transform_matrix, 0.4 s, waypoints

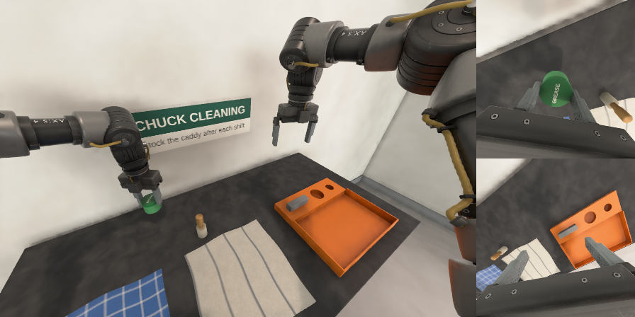R 584 -293 302, 0 0 -100, 0 -100 0, 110. L 584 211 117, 0 1 -100, -26 -97 0, 56. Base. Camera 138 -18 543, 83 -16 -54, -20 -98 0
right matrix: 1.000 0.000 0.000 0.584 0.000 -1.000 0.000 -0.293 0.000 0.000 -1.000 0.302; gripper: 0.110
left matrix: 0.966 -0.257 -0.003 0.584 -0.257 -0.966 0.006 0.211 -0.004 -0.005 -1.000 0.117; gripper: 0.056
base: 0.000 0.000 0.000

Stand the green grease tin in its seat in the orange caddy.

left matrix: 0.883 -0.469 0.001 0.630 -0.469 -0.883 0.001 0.064 0.000 -0.001 -1.000 0.118; gripper: 0.046
base: -0.001 0.000 -0.001
